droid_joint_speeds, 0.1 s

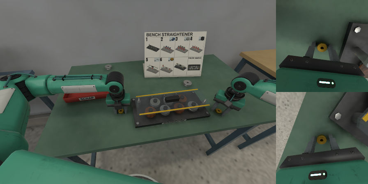R joints 83 61 -92 105 84 -83 -110, 561 -349 12, 0 0 -100, 44 90 1, 42. L joints 75 47 -85 124 78 -90 90, 457 174 12, 0 0 -100, 24 -97 0, 42. Torso joints 585. Camera 132 15 527, 68 13 -72, 19 -98 0

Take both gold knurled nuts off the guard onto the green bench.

[0.06, 0.02, 0.05, 0.03, 0.05, -0.09, 0.00, 0.61, 0.09, 0.01, 0.07, 0.04, 0.13, -0.09, 0.01, 0.61, 0.002]
